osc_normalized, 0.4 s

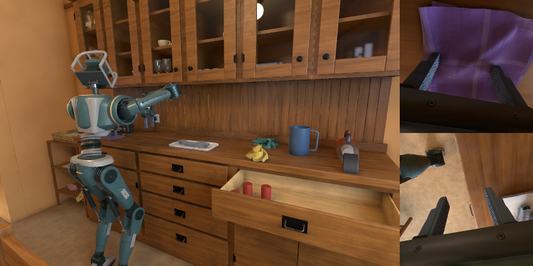R 324 -153 349, 1 0 -100, 100 2 1, 56. L 449 429 200, 1 0 -100, -8 -100 0, 80. Base. Camera -851 -1266 599, 85 50 -20, 50 -87 -3

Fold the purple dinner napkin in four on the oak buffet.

[0.000, 0.000, 0.000, 0.000, 0.000, 0.000, -0.01, 0.001, 0.002, 0.075, 0.000, 0.000, 0.000, -0.46, 0.000, 0.000, 0.000]
